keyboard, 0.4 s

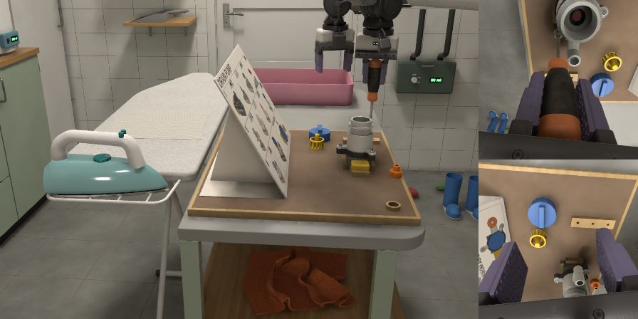R 259 306 1433, 0 100 0, 99 0 14, 70. L 323 290 1230, 0 100 0, -96 0 28, 29. Base. Camera 523, -1 38 93, 100 1 0

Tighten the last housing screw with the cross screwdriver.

L> x29
